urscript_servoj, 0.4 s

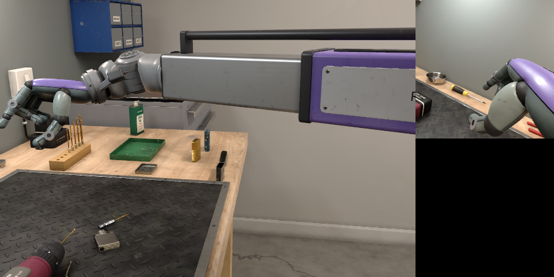R joints 71 89 237 -108 62 125, 491 -692 189, 65 16 -74, 70 -50 51, 28, tips 15 15 122, 16 80 123, 6 36 87, -9 32 78, -18 32 70. Torso joints 678. Camera 616 25 368, -56 -78 -28, -81 59 0
servoj([1.2461, 1.5482, 0.237, -1.8906, 1.0773, 2.1732])
rq_move(178)
set_thumb([0.015, 0.015, 0.122])
set_index([0.016, 0.080, 0.123])
set_middle([0.006, 0.036, 0.087])
set_ring([-0.009, 0.032, 0.078])
set_little([-0.018, 0.032, 0.070])
set_torso([0.678])

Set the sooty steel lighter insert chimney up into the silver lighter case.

servoj([1.2465, 1.5245, 0.256, -2.0959, 1.3045, 2.1882])
set_index([0.015, 0.080, 0.123])
set_little([-0.017, 0.032, 0.071])
